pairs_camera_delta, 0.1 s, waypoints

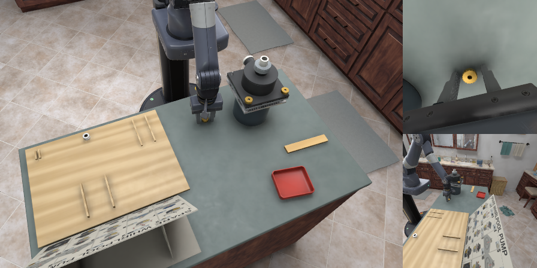R 14 -56 1141, -4 55 84, -98 15 -14, 42. Base. Camera 1782, 3 -55 -83

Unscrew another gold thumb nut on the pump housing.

position x=+4 y=-32 z=-70 rotation rx=-0.8 ry=+6.4 rz=+9.7 grip=+1 | base forward=+0 left=+0 turn_left=+0.1
